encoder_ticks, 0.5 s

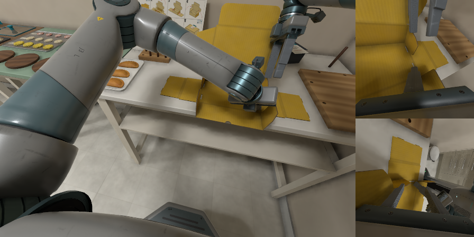R joints 115 12 -140 45 -30 113 -70, 651 -221 114, -56 2 -83, -83 2 56, 72. L joints 104 5 -104 113 51 -58 115, 573 -199 19, 51 -49 -71, -29 -87 39, 0. Torso joints 549. Base. Camera 128 18 410, 62 14 -77, 23 -97 0
3354,2182,456,2557,1710,3331,1253,72,3227,2108,861,3332,2627,1391,3361,0,549,0,0,2048

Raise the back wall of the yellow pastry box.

3436,2287,518,2830,1609,3119,1375,71,3281,2082,878,3359,2719,1332,3377,0,547,0,0,2048
